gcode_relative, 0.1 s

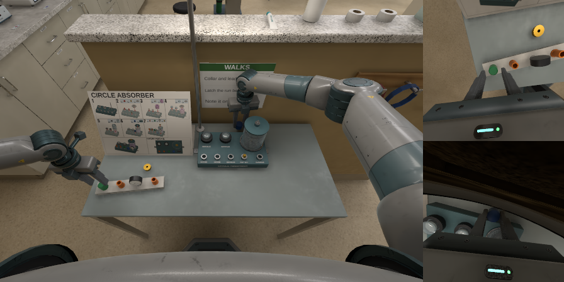R 708 -135 62, 1 0 -100, 13 -99 0, 35. L 398 449 79, 0 0 -100, 0 -100 0, 46. Base. Head 0 55. Camera 128 2 749, 57 0 -82, 0 -100 0

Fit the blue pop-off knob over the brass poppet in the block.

T1 G91 G1 X-13.4 Y10.5 Z14.4 A-0.1 B0.1 C3.5 S29.3
